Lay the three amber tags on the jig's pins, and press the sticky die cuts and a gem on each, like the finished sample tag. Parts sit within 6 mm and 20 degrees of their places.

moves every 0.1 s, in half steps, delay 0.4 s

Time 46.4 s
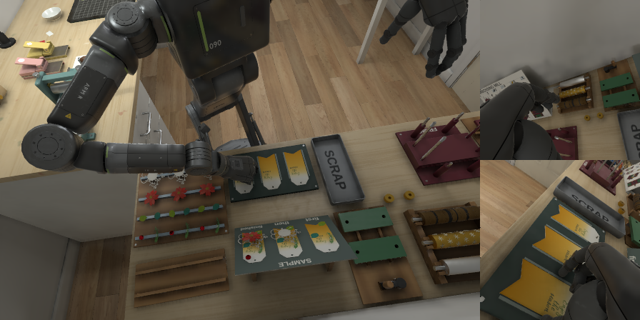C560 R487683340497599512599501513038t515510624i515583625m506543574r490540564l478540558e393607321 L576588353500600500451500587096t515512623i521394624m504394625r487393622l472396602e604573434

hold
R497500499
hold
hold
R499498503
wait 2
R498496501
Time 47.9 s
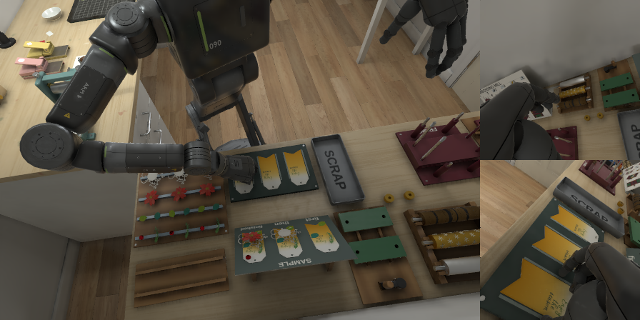C560 R487682340497599512599501512038t515510624i515583625m506543574r490540566l479539560e393606321 L576588353500600500451500587096t515512623i521394624m504394625r487393622l472396602e604573434

R498470501
R499488503
hold
hold
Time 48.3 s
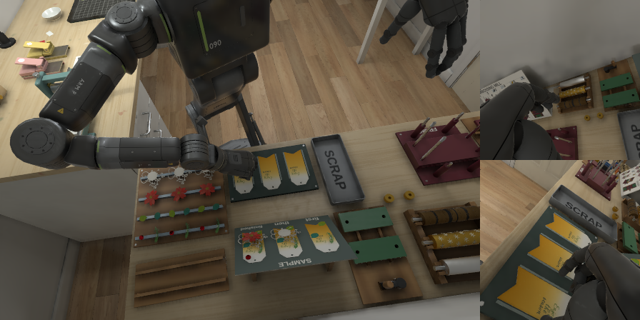C560 R487674340497599512599501513038t515510624i515583625m506543574r490540566l479539560e391602321 L576588353500600500451500587096t515512623i521394624m504394625r487393622l472396602e604573434

B497501495
B489503482
B478506464
B469509449
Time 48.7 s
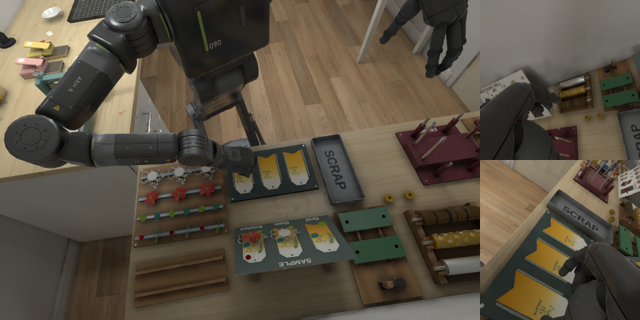C560 R487670340497599512599501513038t515510624i515583625m506543574r490540566l479539560e391600321 L576588353500600500451500587096t515512623i521394624m504394625r487393622l472396602e604573434

B465510443
B467509446
B473508457
B483505473
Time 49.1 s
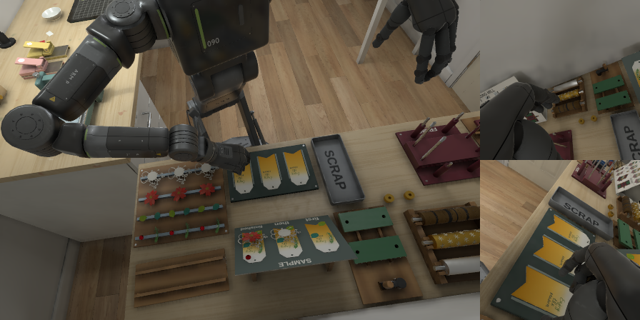C560 R480671345498599513600501505038t515510624i515583625m506543574r490540566l479539560e384600330 L569589351500600500457500590096t515512623i521394624m504394625r487393622l472396602e604573432

hold
hold
hold
hold
